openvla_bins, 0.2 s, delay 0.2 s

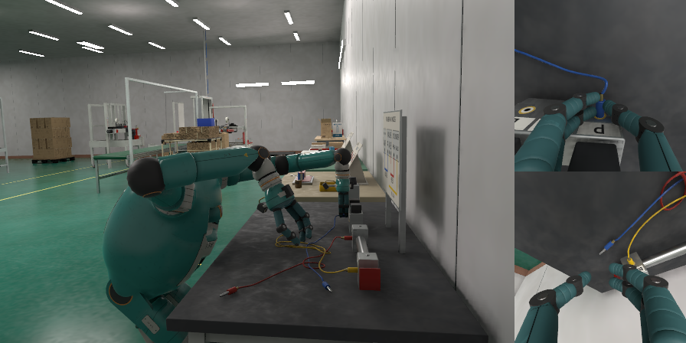R 110 169 1104, 47 87 -16, 62 -19 76, 25, tips 0 -22 145, 12 20 146, -12 20 147. L 356 173 1767, 4 99 10, 15 -11 98, 5, tips 0 12 144, 12 -8 146, -12 -12 145. Base. Camera 438, -3 -99 -12

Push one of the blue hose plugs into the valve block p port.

128 128 128 128 128 128 49 128 128 128 128 128 128 128 128 128 127 128 128 128 128 128 0 128 128 128 128 128 128 128 128 128 128 128 128
